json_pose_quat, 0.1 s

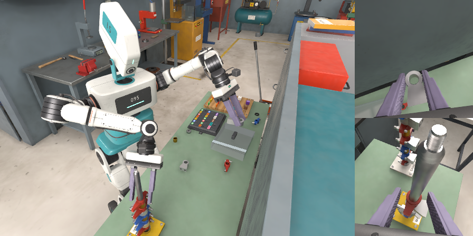R 541 -244 237, 36 -46 -81, -79 -62 0, 57. L 613 221 402, 58 9 -81, 16 -99 0, 35. Base. Camera 967 -444 917, -61 54 -58, 67 75 0
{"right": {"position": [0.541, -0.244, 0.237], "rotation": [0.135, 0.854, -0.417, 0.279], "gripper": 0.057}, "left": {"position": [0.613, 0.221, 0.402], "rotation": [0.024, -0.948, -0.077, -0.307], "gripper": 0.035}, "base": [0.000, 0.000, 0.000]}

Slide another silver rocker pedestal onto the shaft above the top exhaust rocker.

{"right": {"position": [0.534, -0.235, 0.246]}, "left": {"gripper": 0.000}}
